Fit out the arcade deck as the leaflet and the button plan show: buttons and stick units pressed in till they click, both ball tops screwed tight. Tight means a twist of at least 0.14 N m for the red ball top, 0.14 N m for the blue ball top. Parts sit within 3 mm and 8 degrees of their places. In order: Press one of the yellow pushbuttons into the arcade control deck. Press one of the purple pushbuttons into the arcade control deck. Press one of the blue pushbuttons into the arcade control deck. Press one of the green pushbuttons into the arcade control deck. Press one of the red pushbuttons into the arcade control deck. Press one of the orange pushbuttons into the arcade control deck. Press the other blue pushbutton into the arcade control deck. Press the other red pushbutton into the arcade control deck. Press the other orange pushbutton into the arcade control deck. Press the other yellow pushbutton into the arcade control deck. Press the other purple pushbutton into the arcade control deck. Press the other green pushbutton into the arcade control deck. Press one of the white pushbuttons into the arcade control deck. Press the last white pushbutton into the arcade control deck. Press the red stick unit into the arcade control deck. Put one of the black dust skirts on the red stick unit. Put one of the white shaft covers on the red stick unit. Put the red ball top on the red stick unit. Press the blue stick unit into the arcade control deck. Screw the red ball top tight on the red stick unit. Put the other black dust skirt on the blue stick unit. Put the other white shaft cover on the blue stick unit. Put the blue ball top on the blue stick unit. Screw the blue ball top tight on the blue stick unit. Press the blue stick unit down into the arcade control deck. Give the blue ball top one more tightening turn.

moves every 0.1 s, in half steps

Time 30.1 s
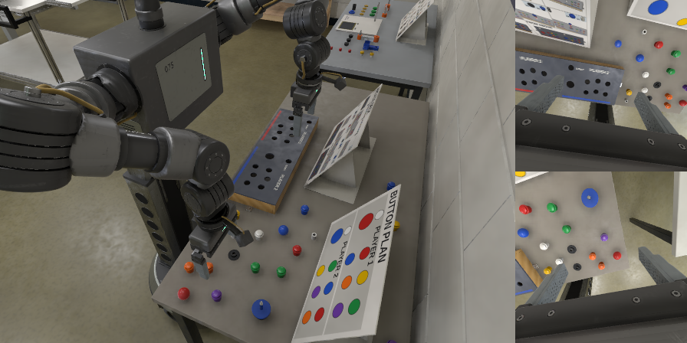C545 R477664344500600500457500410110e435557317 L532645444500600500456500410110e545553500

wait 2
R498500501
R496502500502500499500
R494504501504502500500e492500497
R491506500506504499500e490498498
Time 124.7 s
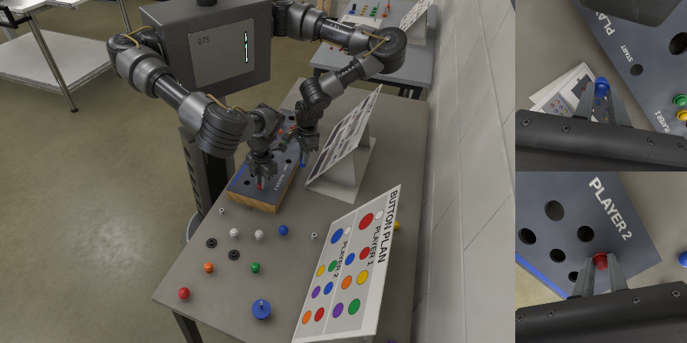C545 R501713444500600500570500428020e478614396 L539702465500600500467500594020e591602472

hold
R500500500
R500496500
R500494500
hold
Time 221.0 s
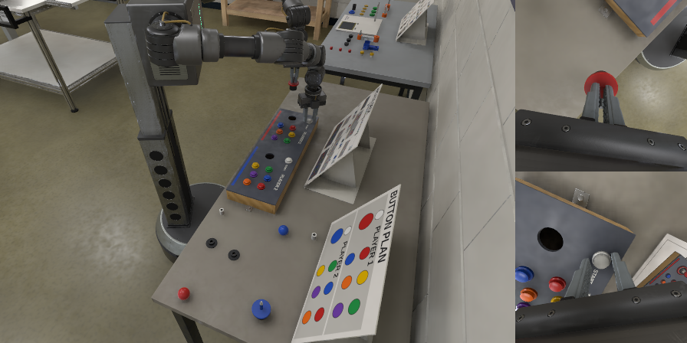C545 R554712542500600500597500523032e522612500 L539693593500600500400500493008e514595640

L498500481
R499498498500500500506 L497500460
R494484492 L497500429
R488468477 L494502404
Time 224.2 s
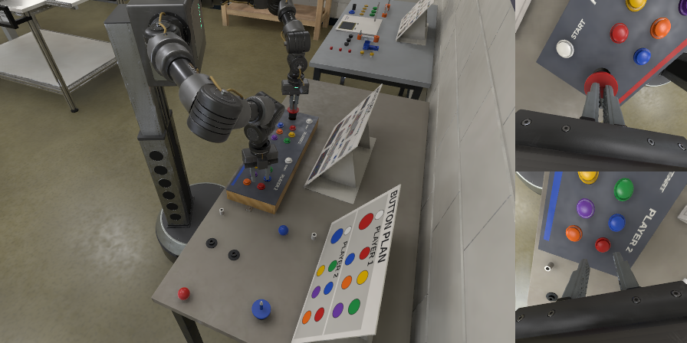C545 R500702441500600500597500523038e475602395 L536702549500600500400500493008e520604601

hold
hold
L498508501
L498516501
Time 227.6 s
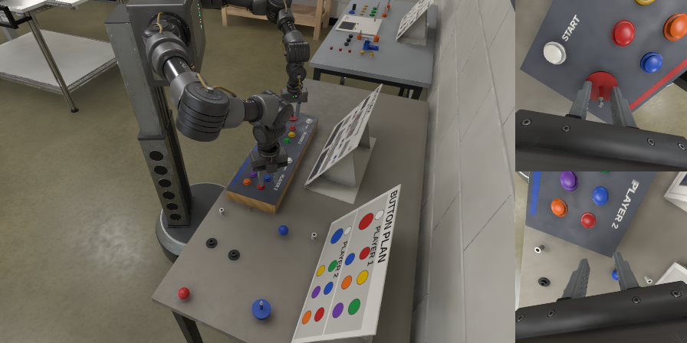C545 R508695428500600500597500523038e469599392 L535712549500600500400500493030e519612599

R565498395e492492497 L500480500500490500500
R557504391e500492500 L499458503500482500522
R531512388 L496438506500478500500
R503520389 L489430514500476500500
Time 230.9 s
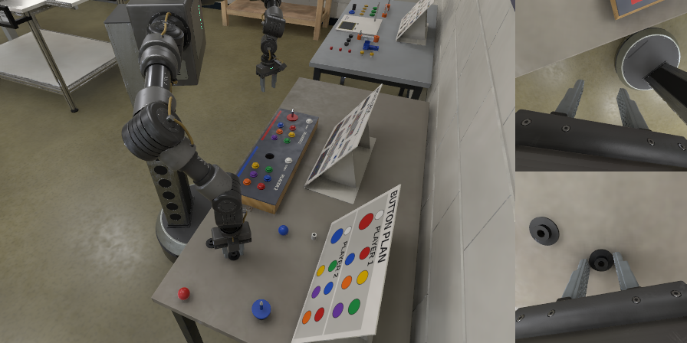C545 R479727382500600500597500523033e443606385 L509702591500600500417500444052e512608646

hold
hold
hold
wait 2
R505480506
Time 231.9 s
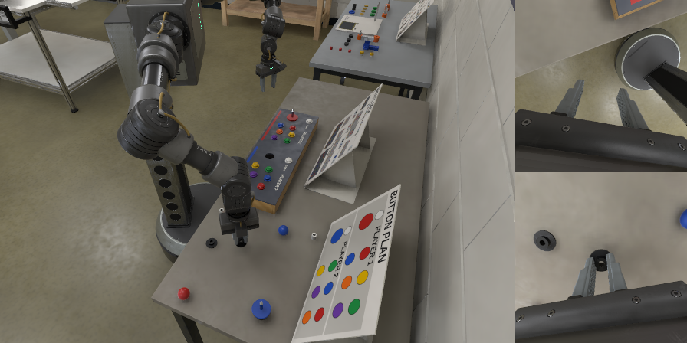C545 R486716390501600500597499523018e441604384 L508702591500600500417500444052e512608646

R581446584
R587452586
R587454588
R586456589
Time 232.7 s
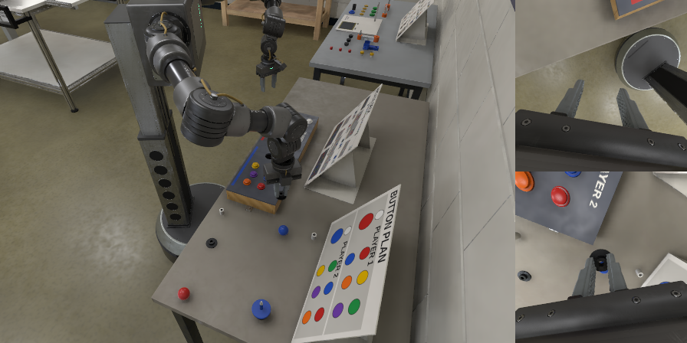C545 R518699424500600500597500523018e471603393 L509702591500600500417500444052e512608646

R574466598
R571466604
R566468609
R558472614
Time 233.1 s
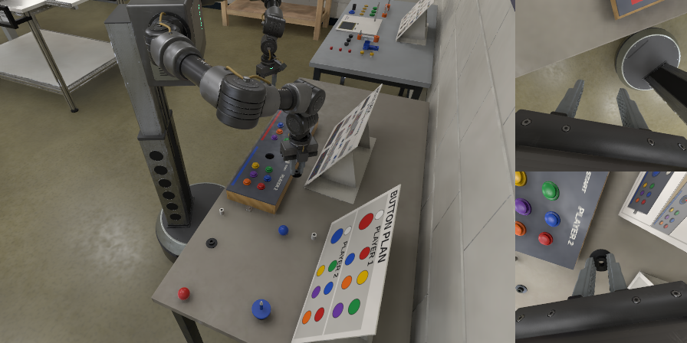C545 R532693443500600500597500523018e489600404 L509702591500600500417500444052e512608646

R552476617e585484578
R543480621e580482587
R536482624e576480591
R527486628e571476595
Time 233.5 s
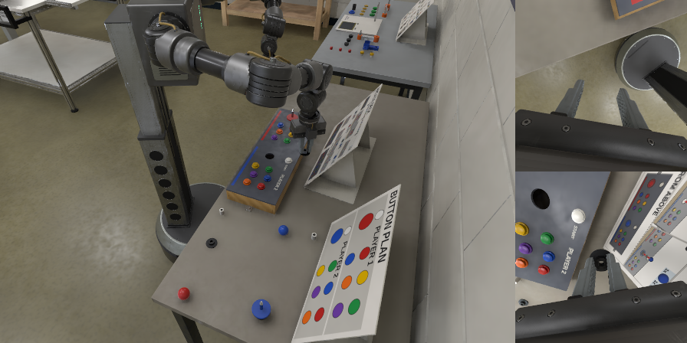C545 R540689467500600500597500523018e505597420 L509702591500600500417500444052e512608646

R519490627e565476602
R511492629
R503498630
R495502631
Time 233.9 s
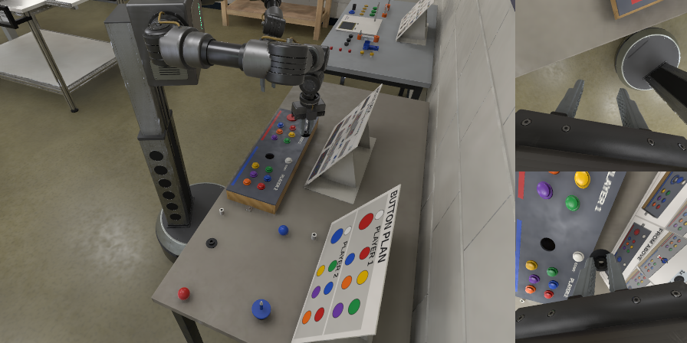C545 R542688491500600500597500523018e516595439 L509702591500600500417500444052e512608646

R492504629e539494612
R487506628e533486614
R485506629
R482508631
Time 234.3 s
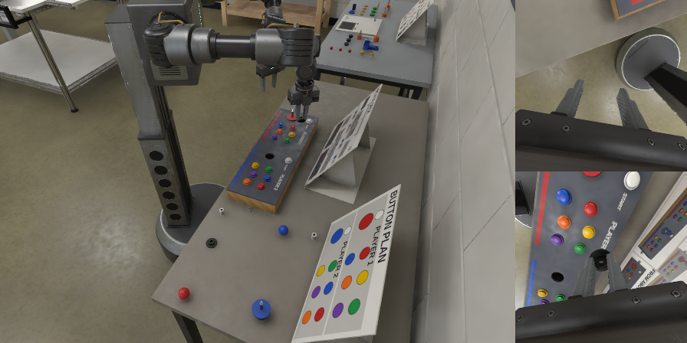C545 R540689516500600500597500523018e523594461 L509702592500600500417500444052e512608646

R483514628
R484518626
R486520620
R487524604e495518603
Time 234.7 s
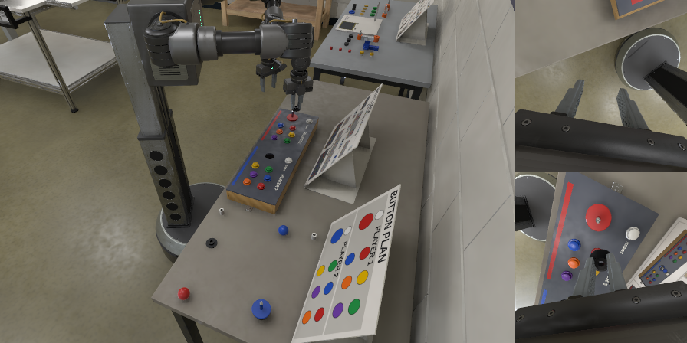C545 R537693539500600500597500523018e525598483 L509702591500600500417500444052e512608646

R490526586e493518587
R492528556
R495526533
R499518512
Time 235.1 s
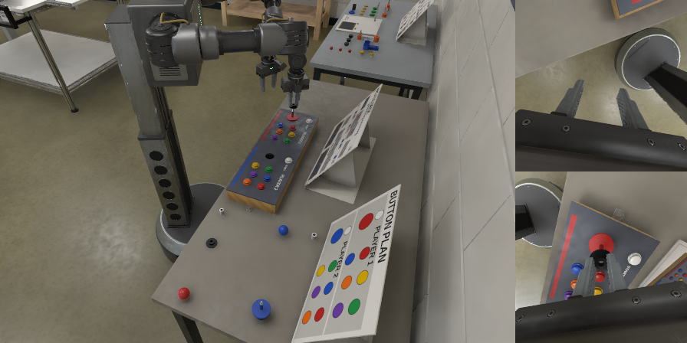C545 R536698550500600500597500523018e523602496 L509702592500600500417500444052e512608646

R499508503
hold
hold
R500510500
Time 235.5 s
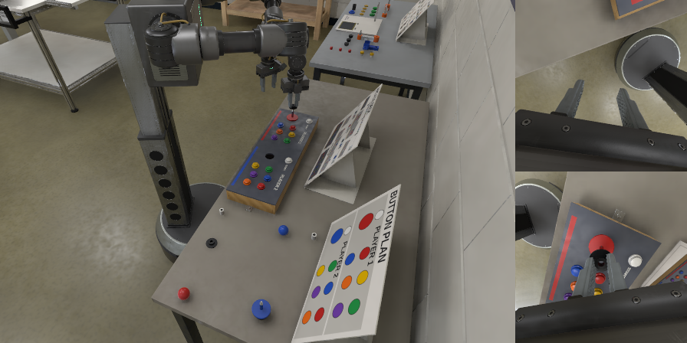C545 R536699550500600500597500523018e523603496 L509702592500600500417500444052e512608646

R500522500
R500530500
R500528500
R500522500
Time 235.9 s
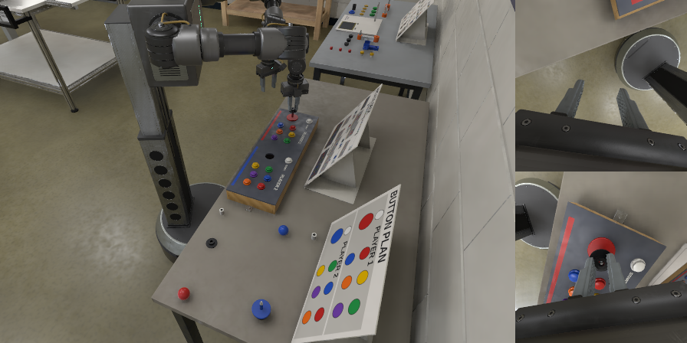C545 R536704550500600500597500523018e523606497 L509702591500600500417500444052e512608646

R500514500
hold
hold
hold
R498512501
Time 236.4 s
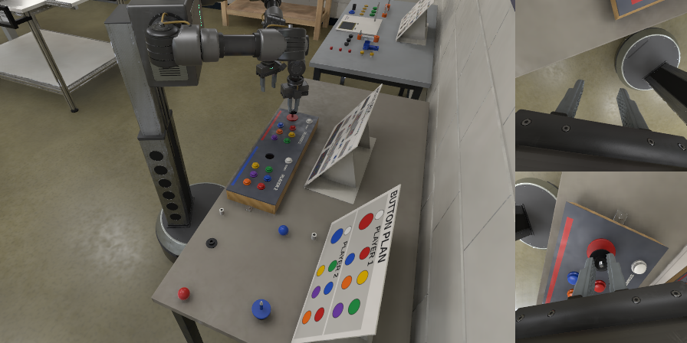C545 R536705550500600500597500523018e523608497 L509702591500600500417500444052e512608646

R498524501
R498532501
R500530500
R500524500
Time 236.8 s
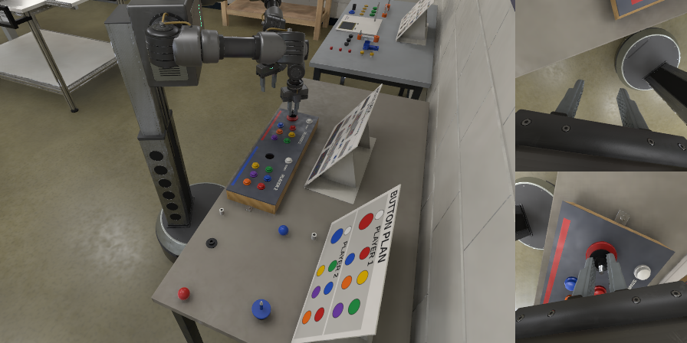C545 R536710550500600500597500523018e522611498 L509702591500600500417500444052e512608646

R500514500
R500506500
hold
hold
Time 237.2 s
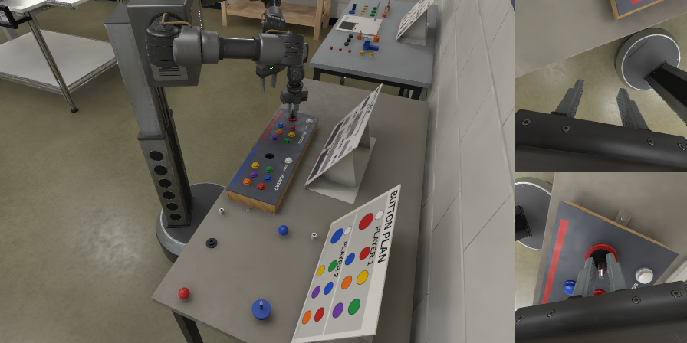C545 R536712550500600500597500523018e522613498 L509702591500600500417500444052e512608646

R500502500500500500514
hold
hold
hold
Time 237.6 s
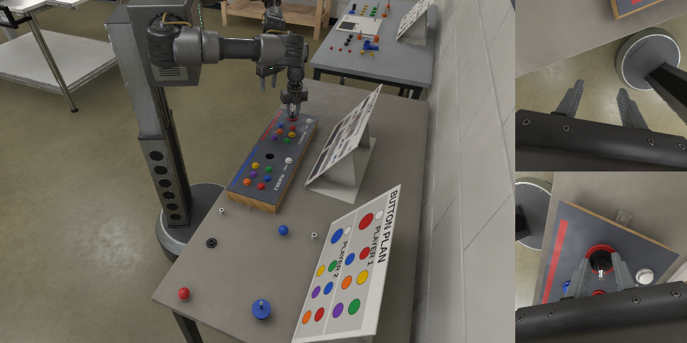C545 R536712550500600500597500523032e522613498 L509702592500600500417500444052e512608646

R500488500500508500500
R500468500500524500500
R499442494500536500500
R501420482500542500500e511448471
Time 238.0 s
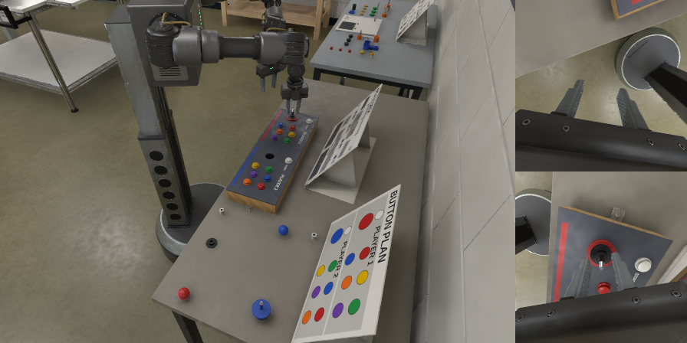C545 R536705549500600500600500507032e523610497 L509702592500600500417500444052e512608646

R503418457500542500500e513430450
R505434423500544500500e513436422
R504462391499544503500
R506480377499542503500
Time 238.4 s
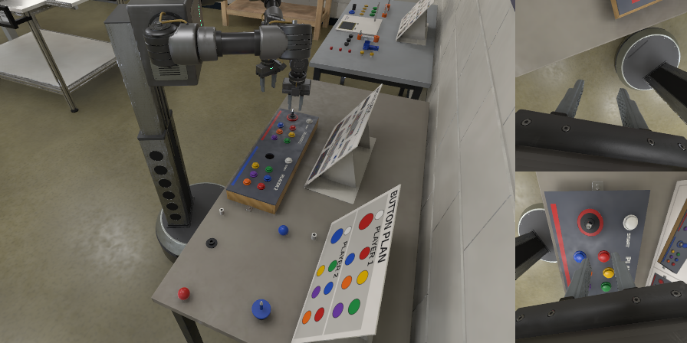C545 R536694534500600500598500479032e525600483 L508702592500600500417500444052e512608646

R507490374501542502500
R506496375500542500500
R506498375500544500500e484496380
R506500375498542501500e477494390
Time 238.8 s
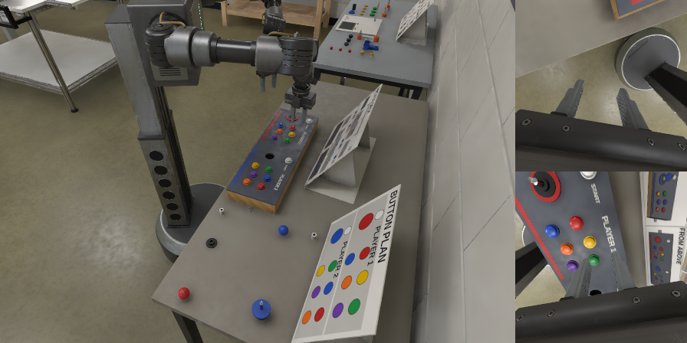C545 R538693510500600500588500452032e523599460 L509702591500600500417500444052e512608646

R508502376498542501500
R506506377498542501500
R506508377500542500500
R506508375500542500500
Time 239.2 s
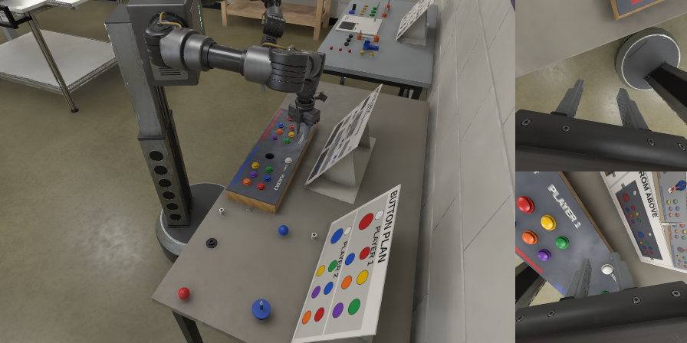C545 R539694487500600500571500430032e517600439 L509702591500600500417500444052e512608646

R507508374500544500500e452502407
R508510376500544500500e452502416
R508510376500544500500e450502422
R506512377500542500500e446504428
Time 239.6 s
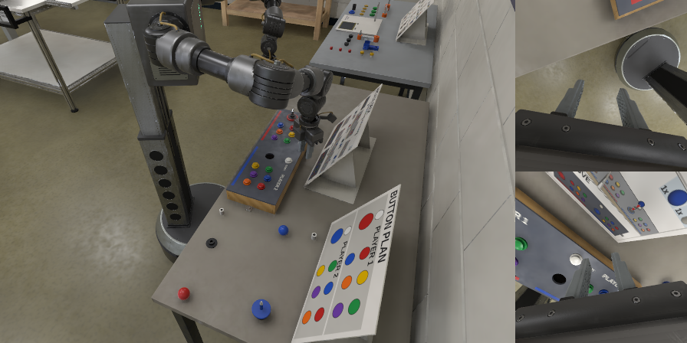C545 R540696463500600500548500412032e507600423 L509702591500600500417500444052e512608646

R506512375500542500500e447502434
R506514377500542500500
R506518377498542501500
R506520377498542501500
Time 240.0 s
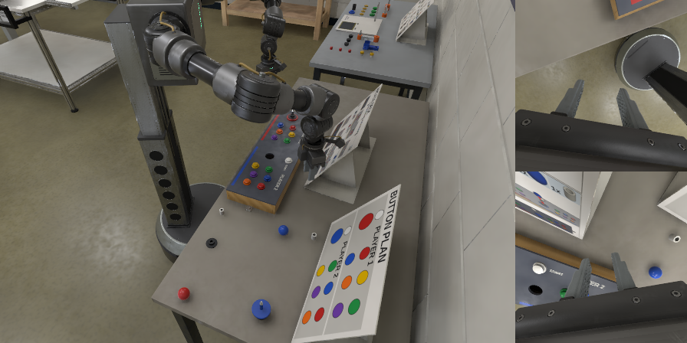C545 R542699439499600500522500403032e497602411 L509702591500600500417500444052e512608646

R507522379499542498500
R508524380499542498500
R508530380499544498500
R506536381498544501500
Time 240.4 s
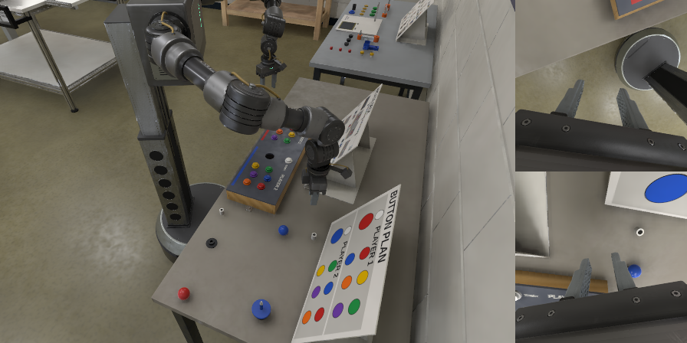C545 R543704416500600500494500400032e491605406 L509702591500600500417500444052e512608646

R506546390498542501500
R505556404499542498500
R504558426499538498500
R502552455499532498500
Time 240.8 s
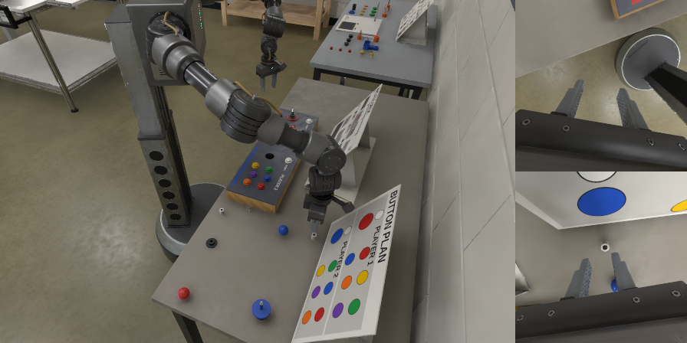C545 R544714399500600500468500405032e491612407 L509702591500600500417500444052e512608646

R503536481498520501500
R500518496498510501500
hold
R500500500499500498500
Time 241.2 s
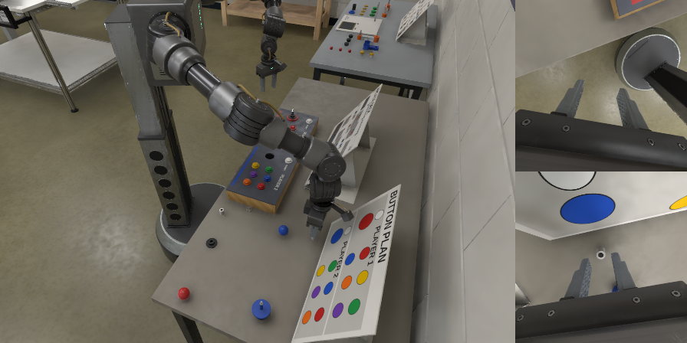C545 R544718398499600500462500408032e493616409 L509702592500600500417500444052e512608646

hold
hold
R501522502
R501540502
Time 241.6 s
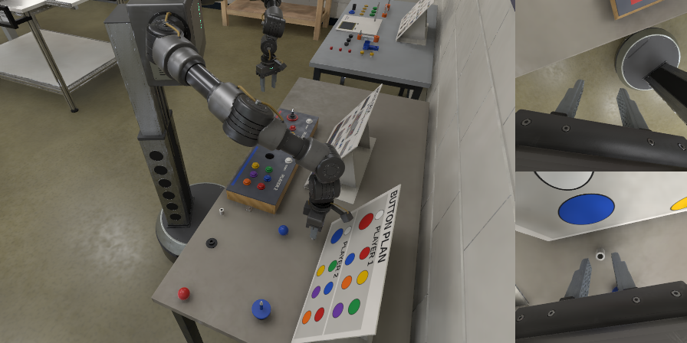C545 R544720398500600500462500408032e492617409 L508702591500600500417500444052e512608646

R501546502
R500534500
R500522500
hold
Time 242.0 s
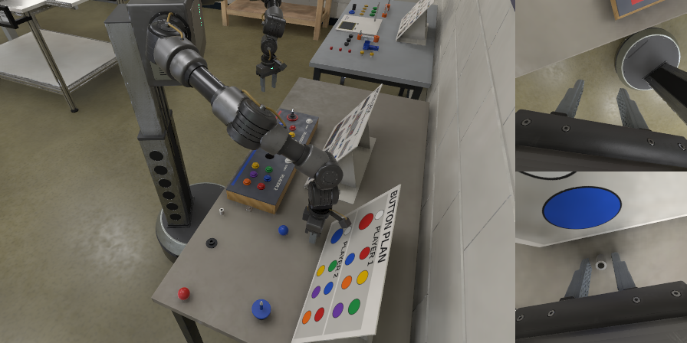C545 R544726398500600500462500408032e494622412 L509702591500600500417500444052e512608646

R500502500
hold
R501500502500500500467
hold
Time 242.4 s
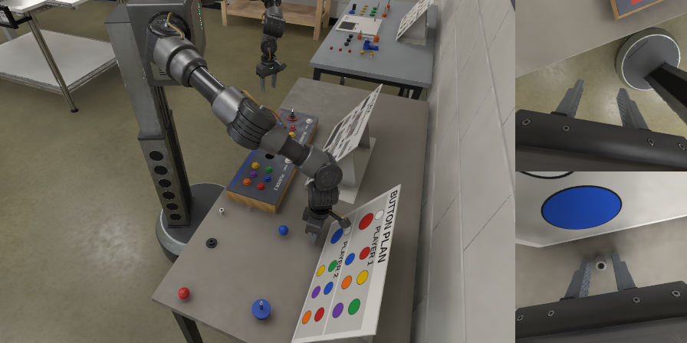C545 R544726398500600500462500408032e494622413 L509702591500600500417500444052e512608646

R500500500
hold
hold
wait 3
R500478504500488500500
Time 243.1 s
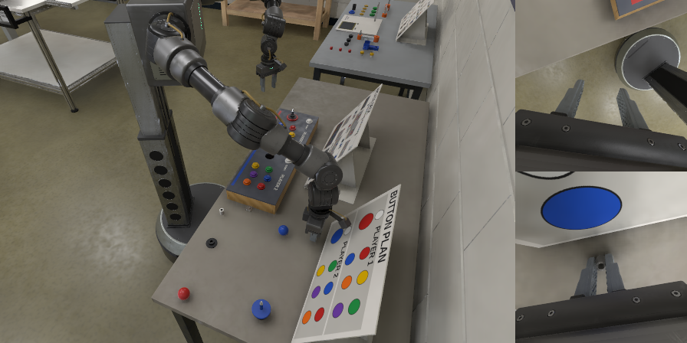C545 R544726398500600500462500408014e494623413 L509702591500600500417500444052e512608646

R499456513500476500500
R497434543500468500500e486440469
R492430576500466500500
R492434604500466500500
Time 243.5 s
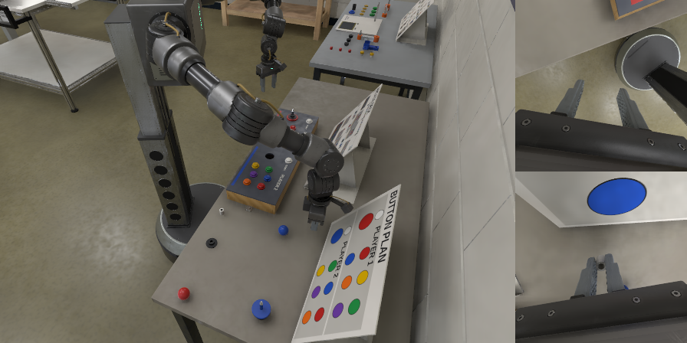C545 R544716405500600500479500402014e492613408 L509702591500600500417500444052e512608646

R492444615501466502500
R494454623501466502500
R494460625501466502500e523476518
R493466628501468502500e529478526
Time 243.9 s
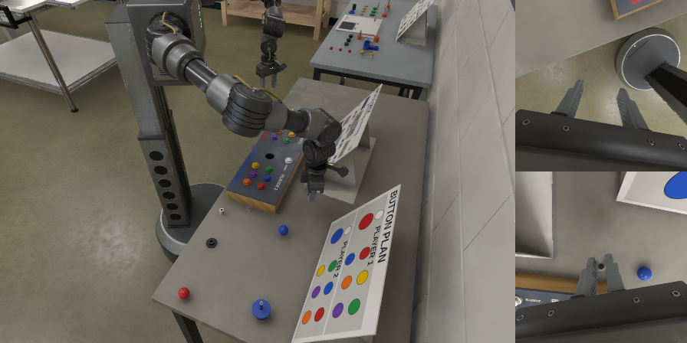C545 R542707427500600499501499400014e493608408 L509702591500600500417500444052e512608646

R492468629501468502500e540484537
R492472629501466502500e544484544
R492474629501466502500
R493476626500468500500
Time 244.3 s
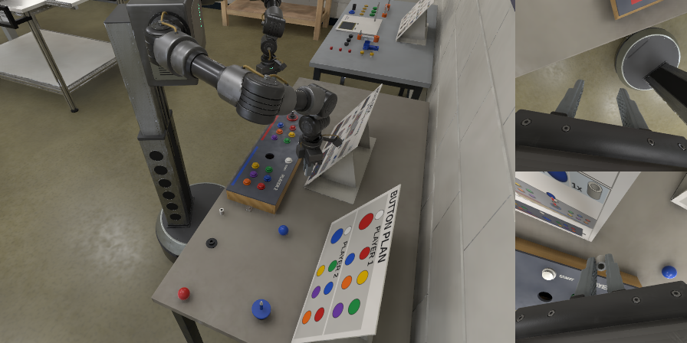C545 R541701452500600499523499403014e501605416 L509702591500600500417500444052e512608646

R493476628502468499500
R492478629502466499500
R492478629501466502500e555488583
R492480630501466502500
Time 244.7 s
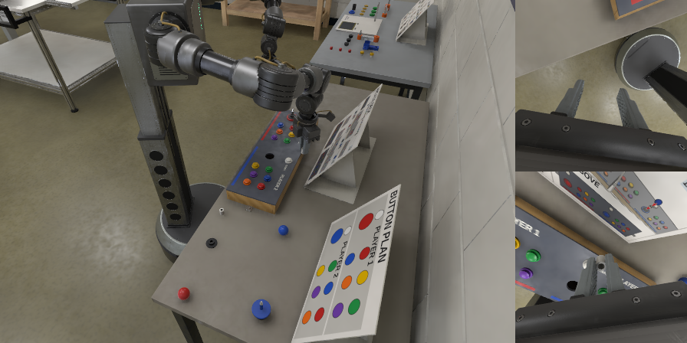C545 R540697476500600500544500410014e511603429 L509702591500600500417500444052e512608646

R492482630500468500500e554478601
R492484630500466500500e551472609
R492482629500466500500e543470612
R492482629500466500500
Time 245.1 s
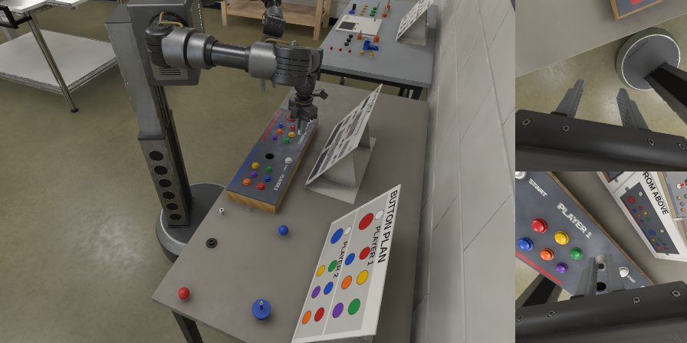C545 R539693501500600500563500422014e520599449 L509702591500600500417500444052e512608646

R490488629502468499500
R492490630502468499500
R492494630500466500500
R493498628500466500500e509496623
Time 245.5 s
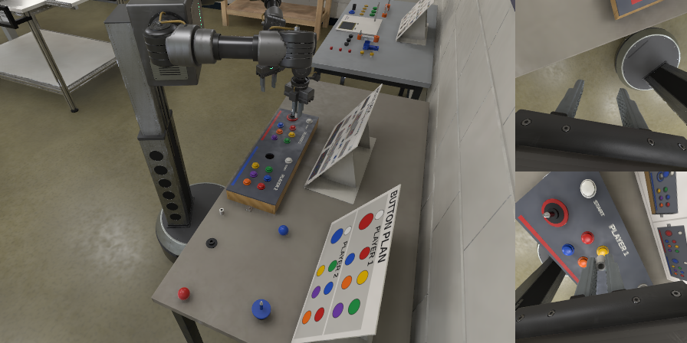C545 R537692525500600500578500437014e525598471 L509702591500600500417500444052e512608646

R493504621500466500500
R494514604502468499500
R494524584502468499500
R496528554502474499500
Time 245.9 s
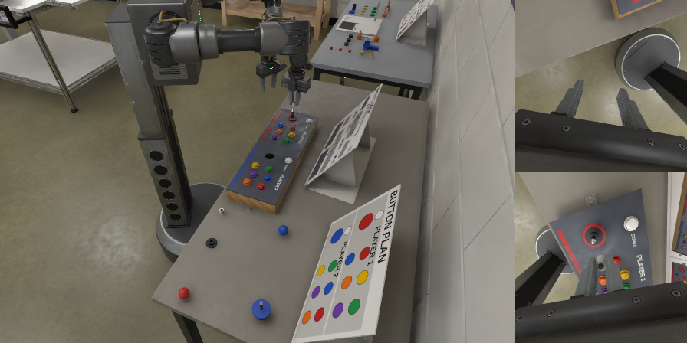C545 R536694546500600500590500456014e524600491 L509702592500600500417500443052e512608646

R499528531500480500500
R500518511500488500500
R500508504
R500500500
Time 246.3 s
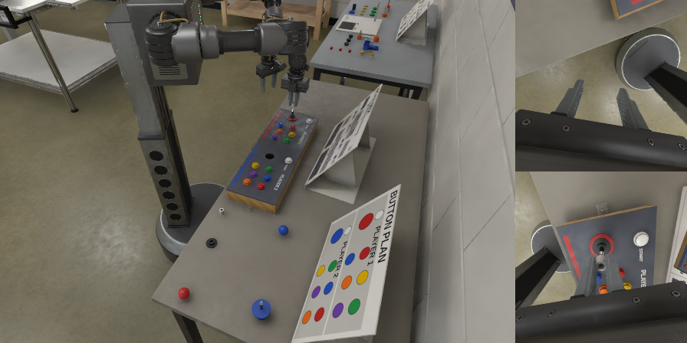C545 R536698550500600500594500465014e523602497 L509702591500600500417500444052e512608646

hold
hold
R502502499
hold
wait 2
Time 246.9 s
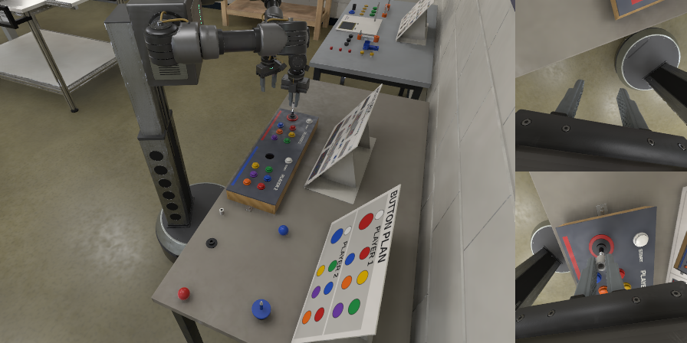C545 R536698550500600500593500464014e523602497 L509702592500600500417500444052e512608646

R499510498
R499522498
R499530498
R500528500
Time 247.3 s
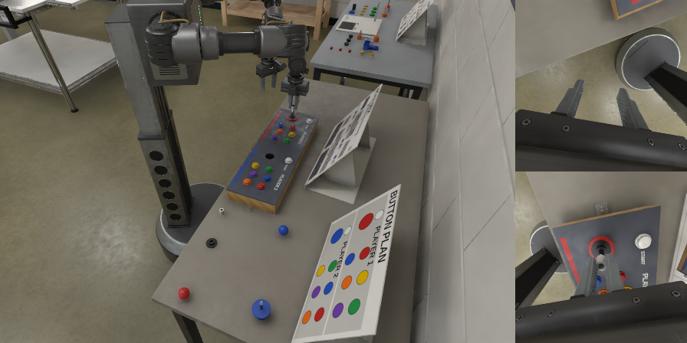C545 R536702550500600500594500465014e523605497 L509702592500600500417500444052e512608646

R500522500
R500512500
R500506500
hold
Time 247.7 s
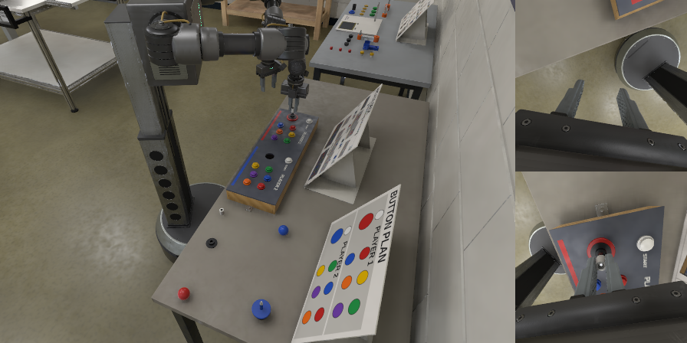C545 R536704550500600500593500464014e523607497 L509702592500600500417500444052e512608646

hold
hold
R498512501
R498524501
R498526501
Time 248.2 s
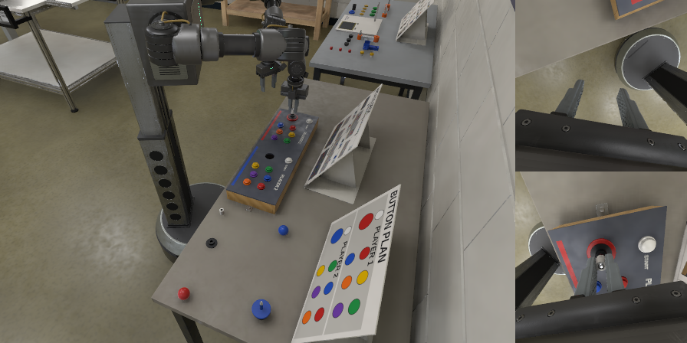C545 R536707550500600500593500464014e523609498 L509702591500600500417500444052e512608646

R500514500
R500506500
hold
hold
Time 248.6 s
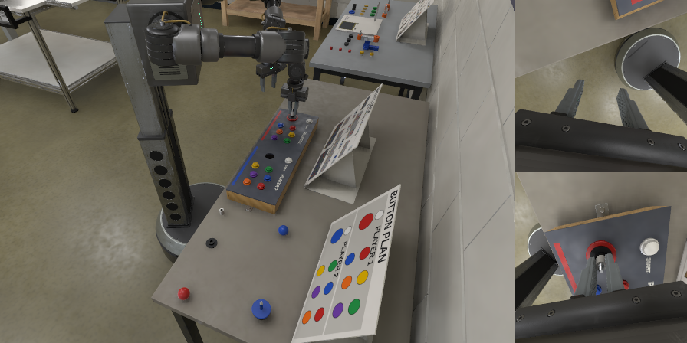C545 R536708550500600500593500465014e522610498 L509702592500600500417500444052e512608646

R500502500500500500514
hold
hold
hold
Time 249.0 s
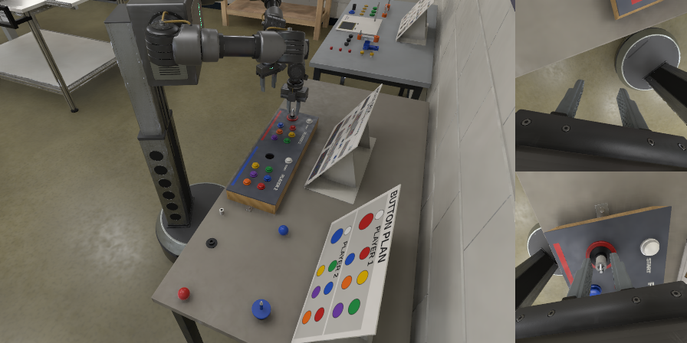C545 R536709550500600500593500465028e522610498 L509702592500600500417500444052e512608646

hold
hold
R498488501
R500468500e504470500
R501442493500500500504
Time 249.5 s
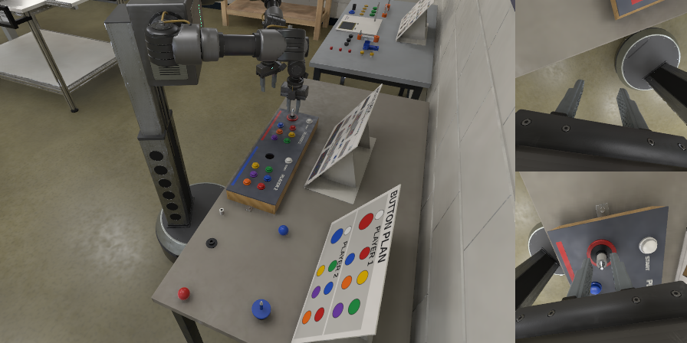C545 R536705550500600500593500465028e523608498 L509702591500600500417500444052e512608646

R501414482
R502404460
R504410430
R508432405
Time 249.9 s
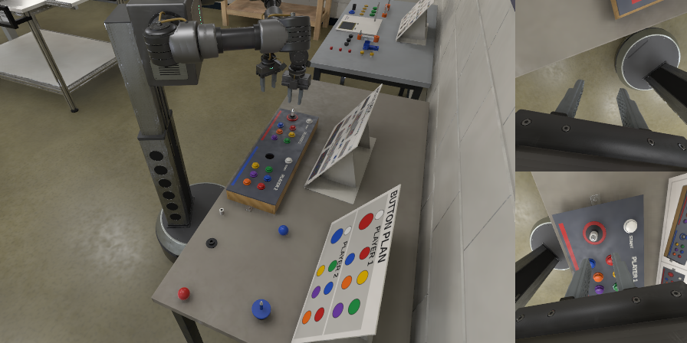C545 R536689541500600500593500465032e525596489 L509702592500600500417500444052e512608646

R509448389
R511464381e495462386
R510474380
R509480378
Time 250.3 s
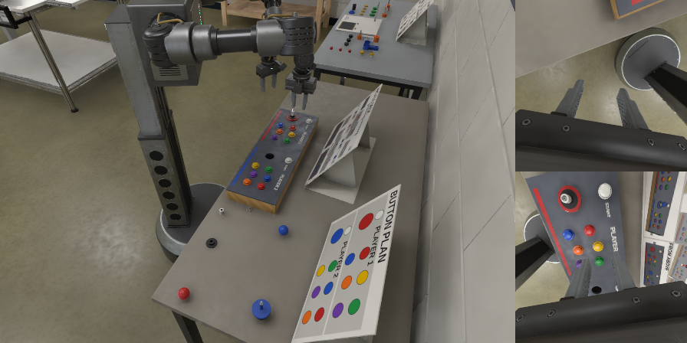C545 R538682519500600500594500465032e524589468 L509702591500600500417500444052e512608646

R507486379
R509490378
R509494378e467490396
R508496376e462490401
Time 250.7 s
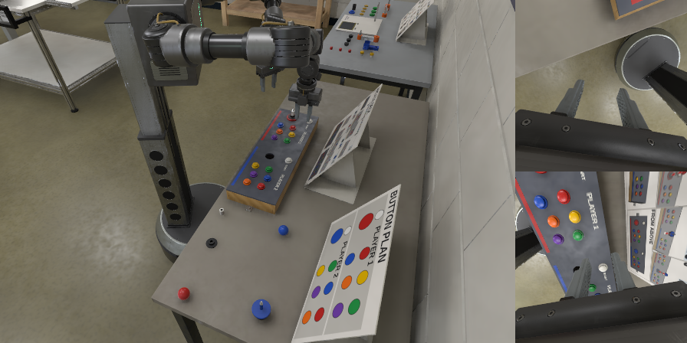C545 R540680495500600500594500465032e519587446 L509702591500600500417500444052e512608646

R509498378e458492407
R509502378e455494413
R509506378
R508508376
